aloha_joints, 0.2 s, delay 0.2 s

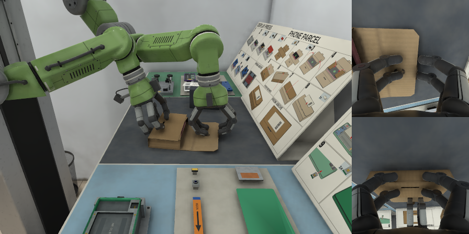R joints -45 -17 16 105 130 106 99, 386 10 842, 40 0 -92, -1 100 0, 43, tips 19 -29 130, 18 29 131, -18 29 131, -18 -29 131. L joints -22 11 23 63 142 109 -13, 543 25 825, 13 0 -99, 99 0 13, 27, tips 19 21 130, 18 -22 131, -18 -22 131, -18 21 130. Torso joints 773. Base. Camera 549 -586 1160, -17 89 -42, 98 18 -2
[-0.383, 0.185, 0.408, 1.096, 2.479, 1.901, -0.229, 0.21, 0.019, 0.021, 0.130, 0.018, -0.022, 0.131, -0.018, -0.022, 0.131, -0.018, 0.021, 0.130, -0.789, -0.288, 0.279, 1.838, 2.269, 1.854, 1.735, 0.34, 0.019, -0.029, 0.130, 0.018, 0.029, 0.131, -0.018, 0.029, 0.131, -0.018, -0.029, 0.131, 0.773, 0.000, 0.000, 0.000]

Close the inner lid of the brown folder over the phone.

[-0.370, 0.235, 0.410, 1.015, 2.464, 2.012, -0.301, 0.22, 0.019, 0.021, 0.130, 0.018, -0.023, 0.132, -0.018, -0.024, 0.133, -0.018, 0.018, 0.129, -0.786, -0.284, 0.273, 1.828, 2.275, 1.848, 1.738, 0.34, 0.019, -0.029, 0.130, 0.018, 0.030, 0.131, -0.018, 0.029, 0.131, -0.018, -0.029, 0.132, 0.773, 0.000, 0.000, 0.000]
